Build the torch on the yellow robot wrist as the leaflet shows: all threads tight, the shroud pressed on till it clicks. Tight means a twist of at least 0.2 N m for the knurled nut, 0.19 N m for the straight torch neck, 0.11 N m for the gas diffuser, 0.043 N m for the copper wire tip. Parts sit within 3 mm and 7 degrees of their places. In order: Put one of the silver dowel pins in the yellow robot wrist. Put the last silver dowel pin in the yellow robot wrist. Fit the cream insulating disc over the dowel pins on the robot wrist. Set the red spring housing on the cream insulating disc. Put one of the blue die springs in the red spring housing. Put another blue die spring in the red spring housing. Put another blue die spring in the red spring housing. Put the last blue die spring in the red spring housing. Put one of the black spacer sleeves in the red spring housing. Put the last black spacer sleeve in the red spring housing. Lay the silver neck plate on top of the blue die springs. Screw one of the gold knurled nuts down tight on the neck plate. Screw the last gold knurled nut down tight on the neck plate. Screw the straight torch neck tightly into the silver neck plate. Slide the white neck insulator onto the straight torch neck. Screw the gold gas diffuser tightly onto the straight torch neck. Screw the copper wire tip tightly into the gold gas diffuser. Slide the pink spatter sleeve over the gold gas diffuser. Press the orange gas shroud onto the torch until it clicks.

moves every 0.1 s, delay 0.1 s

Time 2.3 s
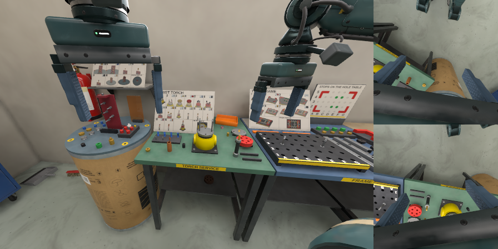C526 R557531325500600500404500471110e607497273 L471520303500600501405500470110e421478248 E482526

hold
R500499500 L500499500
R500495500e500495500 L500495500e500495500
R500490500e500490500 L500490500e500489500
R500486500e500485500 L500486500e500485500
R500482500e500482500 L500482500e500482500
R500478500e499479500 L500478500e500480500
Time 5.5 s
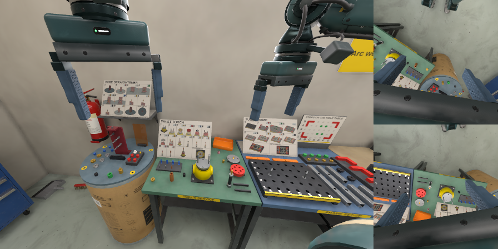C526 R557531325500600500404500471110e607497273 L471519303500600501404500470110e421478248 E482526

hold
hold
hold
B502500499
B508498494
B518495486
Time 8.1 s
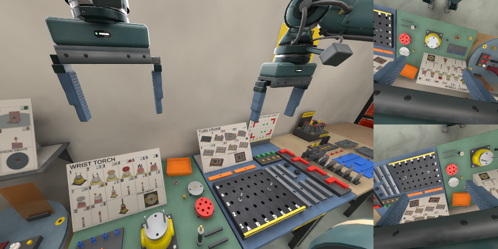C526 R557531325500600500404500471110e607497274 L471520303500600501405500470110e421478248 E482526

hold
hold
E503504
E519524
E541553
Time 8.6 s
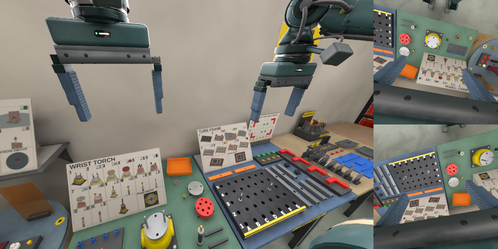C526 R557531325500600500404500472110e607497273 L471520303500600501404500471110e421478248 E482526

E559577
E563581
E548562
hold
hold
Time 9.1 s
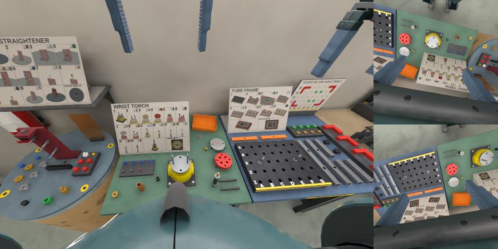C546 R581523309500600500400500498110e616489246 L492512311500600501400500497110e429470271 E498546

hold
hold
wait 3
R501500500
R504502499500501500500
R509505498500504500500
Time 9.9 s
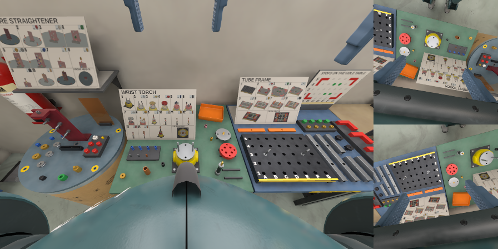C549 R585522307500600500400500501110e617488242 L496511312500600501400500500110e431469275 E500549

R514508496500506501500e507508492
R519511495500507502500e510512488
R522515493500508502500e512516487
R524520492500510502500e514521486
R524524492500511502500e515525487
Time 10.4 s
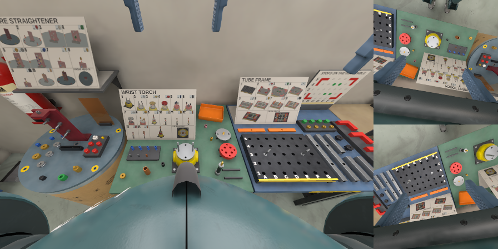C549 R593528304498600500401498513110e621494238 L496511312500600501400500500110e431469275 E500549

R522530492499510503500e515529488
R519535492498509504500e514532491
R513539494497508504500
R506542496497507504500
R498543499497505504500
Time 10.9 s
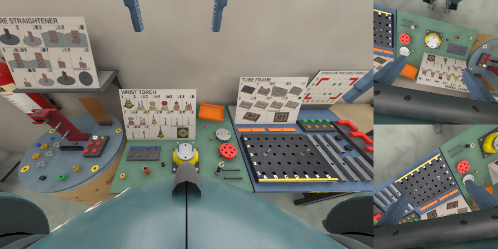C549 R604545300491600499405492531110e630511232 L496511312500600501400500500110e431469275 E500549

R490543502497502504500e507538510
R482542504497500503500e506541516
R474539507498497502500e502541522
R469535509499495501500e500537527
R465531510499494500500e496530531
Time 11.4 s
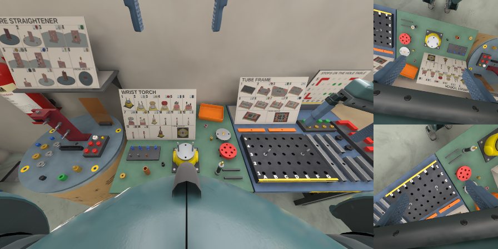C549 R596569302484599494407487534110e633534238 L496511312500600501400500500110e431469275 E500549

R462525511500492498500e493525534
R461520510502491497500e491519534
R463516508502490497500e490513532
R466512506503490497500e488509531
R468509505504491496500e489506528
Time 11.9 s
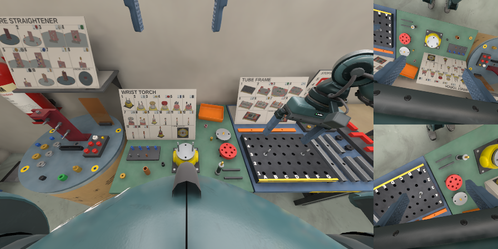C549 R576582307489599492402491519110e630547257 L496511312500600501400500500110e431469274 E500549

R472506505504492496500e489502526
R477504504503493496500e489501523
R482503502503494497500e490500518
R486502501503495497500e493498514
R491501501502497498500e496497509
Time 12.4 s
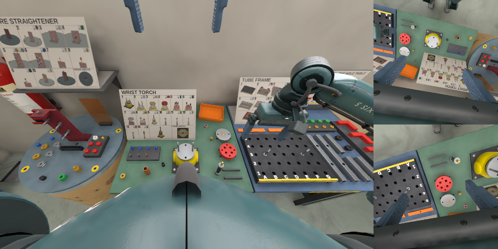C549 R562586310498600498400498503110e624549270 L496511312500600501400500500110e431469274 E500549

R495501501
hold
hold
R500503499 L498503501500500500460
R500522500 L489520504500500500460
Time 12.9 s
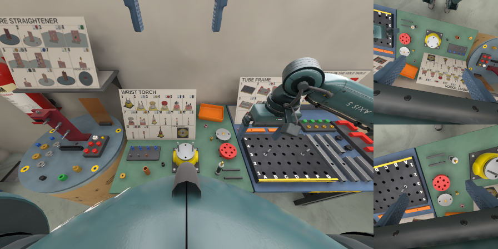C549 R559586310500600500400500501110e622548273 L496511312500600501400500500110e431469275 E500549

R500542500 L480539507500500500460
R500545500 L476547508500500500460e474511506
R500537500 L476546508500500500460e476511505
R501521500501500500500 L476545508500500500460e477513506
L476546508500500500460e478514507
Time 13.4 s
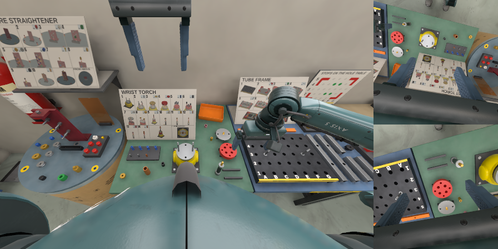C549 R559604310500600499400500501110e623554270 L486530315500600501400500501071e420474278 E500549

L476547508500500500465e480515508
L476546508e481515508
R500500500 L476546508e483516508
L476546508e484517508
L476546508e481524511
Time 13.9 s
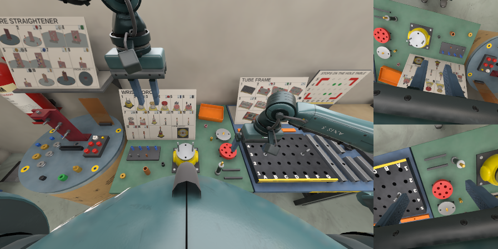C549 R559606310500600500400500501110e623554270 L472556320500600501400500501027e409483282 E500549

L476545509500500499500e476535514
L476546509e475540513
L476546509e478540511
L476545508e479540508
L476545508e482538505
